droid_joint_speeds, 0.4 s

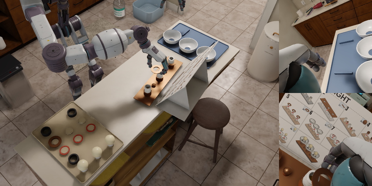R joints 102 14 -85 95 49 -75 61, 730 196 131, -2 -1 -100, 93 37 -2, 60, tips 22 17 153, 34 97 154, 9 98 155. L joints 116 119 -93 137 56 -76 67, 382 612 194, 0 0 -100, -70 -71 0, 119, tips 22 14 152, 34 -130 153, 9 -130 155. Torso joints 489. Camera 1557 -551 1267, -50 38 -78, 60 80 0

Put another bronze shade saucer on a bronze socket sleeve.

[-0.03, -0.09, -0.03, -0.12, -0.02, 0.07, -0.05, 0.62, 0.000, 0.000, 0.000, 0.000, 0.000, 0.000, 0.000, 0.000, 0.000, 0.00, 0.00, -0.01, 0.00, 0.00, 0.00, 0.00, 0.00, 0.000, 0.000, 0.000, 0.000, 0.000, 0.000, 0.000, 0.000, 0.000, 0.002]
